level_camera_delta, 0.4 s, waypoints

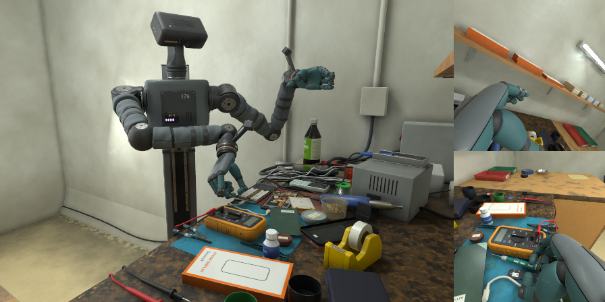R 27 298 749, 44 82 -37, -65 0 -76, 6, tips 18 31 105, 18 60 106, 6 43 73, -10 40 65, -22 39 59. L 249 -14 923, -39 24 -89, -87 23 44, 96, tips 15 12 123, 21 -106 124, 4 -106 125, -13 -107 122, -28 -104 102. Camera 342, 0 22 98, 100 1 0

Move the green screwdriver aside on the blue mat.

R507507495500500500504t500499501i499505502m500501501r500500501l501500501 L500500500500500500500
